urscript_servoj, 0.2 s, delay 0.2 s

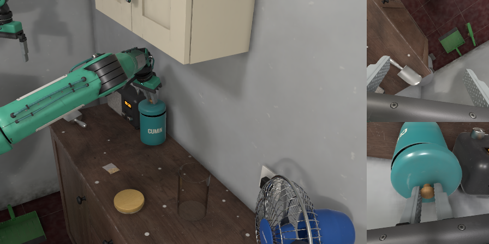R joints -65 137 43 61 109 -57 36, 780 -520 185, 32 -14 -94, 41 91 1, 19. L joints 117 6 -92 74 -64 98 -110, 574 -71 394, 0 0 -100, 0 100 0, 110. Torso joints 605. Camera -550 -915 917, 84 17 -52, 21 -98 3
servoj([-1.1425, 2.3920, 0.7420, 1.0702, 1.9064, -0.9896, 0.6213]) # right
rq_move(210) # right
servoj([2.0460, 0.0970, -1.6093, 1.2980, -1.1179, 1.7029, -1.9180]) # left
rq_move(0) # left
set_torso([0.605])

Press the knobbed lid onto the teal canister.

servoj([-1.1486, 2.3951, 0.6899, 1.0791, 1.9345, -0.9381, 0.6173]) # right
rq_move(235) # right
